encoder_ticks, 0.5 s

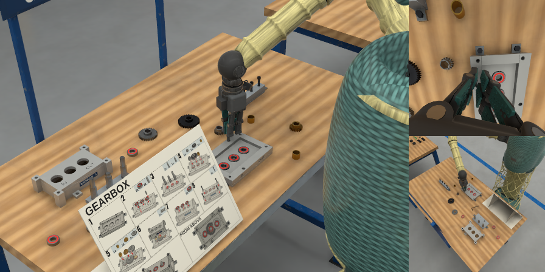R joints 107 57 47 116 85 60 -4, 626 -313 67, 0 0 -100, -88 48 0, 9. Torso joints 809. Base. Camera -146 1079 1242, 43 -68 -60, -85 -52 -2
3262,2693,2581,3371,3018,2732,2002,9,809,0,0,2048

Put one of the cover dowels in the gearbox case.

3249,2688,2577,3365,3008,2719,2007,0,809,0,0,2048
